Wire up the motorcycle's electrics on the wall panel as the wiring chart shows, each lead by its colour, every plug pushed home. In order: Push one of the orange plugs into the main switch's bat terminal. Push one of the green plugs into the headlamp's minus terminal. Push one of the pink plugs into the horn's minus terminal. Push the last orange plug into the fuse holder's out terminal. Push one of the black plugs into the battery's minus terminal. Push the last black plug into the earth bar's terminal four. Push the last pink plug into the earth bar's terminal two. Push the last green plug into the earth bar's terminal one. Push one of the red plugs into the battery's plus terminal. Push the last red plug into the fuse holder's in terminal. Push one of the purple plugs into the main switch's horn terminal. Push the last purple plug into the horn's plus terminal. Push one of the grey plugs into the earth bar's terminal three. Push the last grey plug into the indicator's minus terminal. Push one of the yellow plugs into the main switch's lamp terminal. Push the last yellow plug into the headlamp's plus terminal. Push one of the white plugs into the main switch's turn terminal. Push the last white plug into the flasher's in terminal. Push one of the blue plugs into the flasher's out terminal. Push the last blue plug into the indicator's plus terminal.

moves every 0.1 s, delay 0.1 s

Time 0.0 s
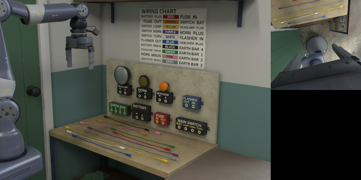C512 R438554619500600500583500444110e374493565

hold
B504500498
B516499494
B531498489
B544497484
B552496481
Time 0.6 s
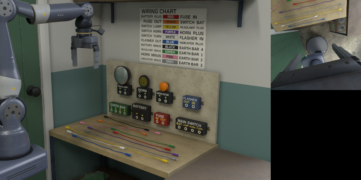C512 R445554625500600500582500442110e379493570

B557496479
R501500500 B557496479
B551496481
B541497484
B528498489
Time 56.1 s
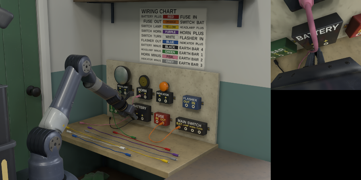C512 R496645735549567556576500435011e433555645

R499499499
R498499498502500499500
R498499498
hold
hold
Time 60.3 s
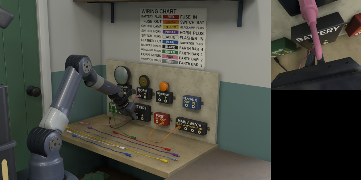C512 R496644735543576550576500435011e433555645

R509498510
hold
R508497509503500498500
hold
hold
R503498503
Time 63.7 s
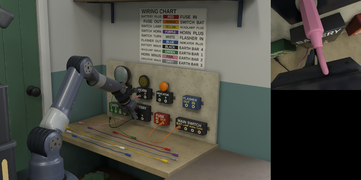C512 R496644735537583543576500435011e435557646

R507499507
hold
hold
R501499501
R499499498
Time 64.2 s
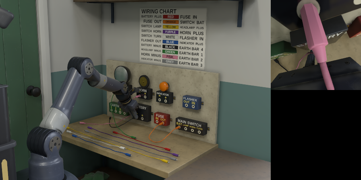C512 R497644736537583542575500434011e435558647

hold
R499499498
hold
hold
R499499498500500500511
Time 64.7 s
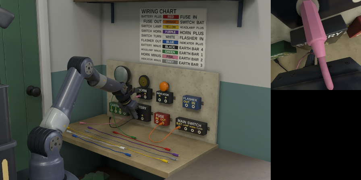C512 R497644736538582543576500434011e435557647

hold
hold
hold
hold
hold
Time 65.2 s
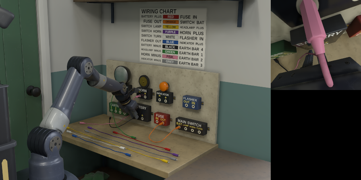C512 R496644736538582543576500434022e435557646

R491496489
R481493478
R473488469501499500500
R469485463501498500500
R468482462501498500500
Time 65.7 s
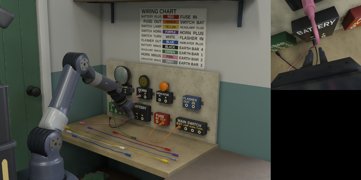C512 R489641728538582544576500435022e430550639

R467481463501498500513
R463481467501498499500
R459482474501498499500
R455486491500497499500
R453490508500497500500
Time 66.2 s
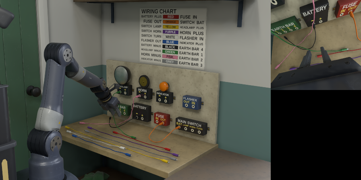C512 R469631709537580548578500438035e415539619

R453495522501497500500
R458498530
R459499535501498499500
R461501537502497499500
R469504540502497500500
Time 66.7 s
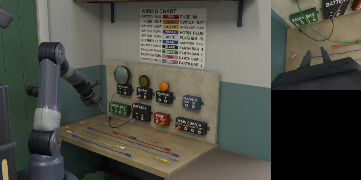C512 R445629721536579550581500442035e409539621

R479509544502497500500
R496515546502497499500
R512519544502497499500
R524521540501497499500
R530521537502497499500
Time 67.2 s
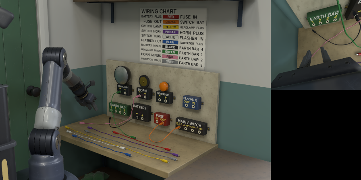C512 R438635745535577554584500446035e409547641

R532520535502497499500
R530518532502498499500
R524514525502498500500
R517508516
R510504508501499499500
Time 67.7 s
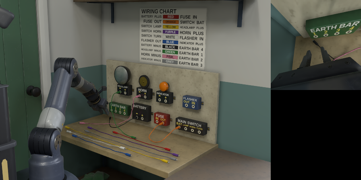C512 R452646764533575557586500450035e417561658

R504501502
R501499499
hold
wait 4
R501499498
hold
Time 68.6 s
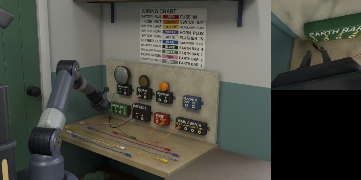C512 R455647766533574558587500450035e419563660

hold
hold
R504508507500502500500
R507516514500503501500
R508519515500502501500
